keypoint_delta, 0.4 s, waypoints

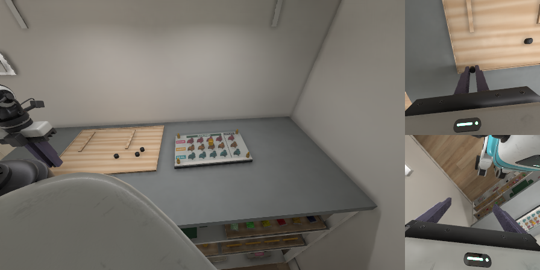R 321 104 -81, 0 100 0, -73 0 68, 128. L -543 429 367, 0 100 0, 99 0 11, 17. Base. Head 43 39. Camera 488, 0 63 78, 100 0 0

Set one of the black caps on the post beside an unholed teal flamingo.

R500500500 L572466506483499497516499501 B500500500
